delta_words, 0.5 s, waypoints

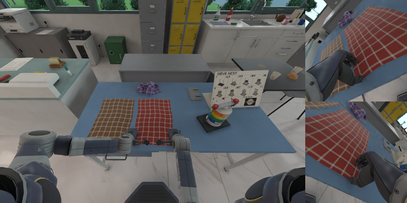R 119 723 304, 0 100 -1, 1 1 100, 43, tips 15 18 124, 21 76 125, 4 76 125, -12 77 122, -27 79 109. L -115 723 307, 0 100 0, -1 0 -100, 44, tips 15 -18 124, 21 -76 125, 4 -77 125, -13 -77 122, -28 -79 110. Base. Head 0 48. Camera 1541, 0 75 67, 100 0 0

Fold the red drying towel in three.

R down 4 open 1t500500500i500500500m499501501r500500500l500500500 L down 4 open 1t500500500i501500500m500500500r500500500l500499500 B500500500
